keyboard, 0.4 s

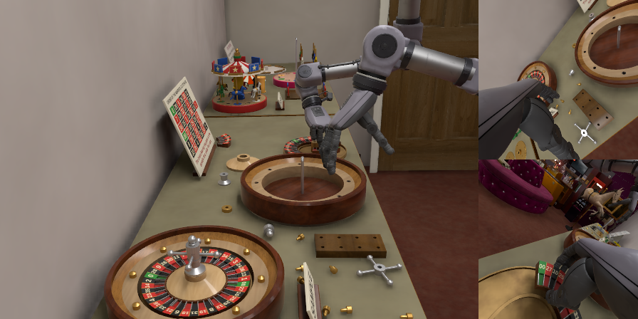R 254 543 1396, 3 99 -10, 28 -10 -95, 40, tips 15 19 124, 23 73 125, 5 73 125, -12 43 55, -28 40 51. L 226 361 864, 30 93 -23, 94 -33 -12, 96, tips 15 12 123, 26 -105 124, 5 -106 125, -16 -106 122, -40 -102 103. Base. Camera 592, -2 38 93, 100 5 0

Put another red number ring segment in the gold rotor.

R> d1 f2 w1 q1 x14
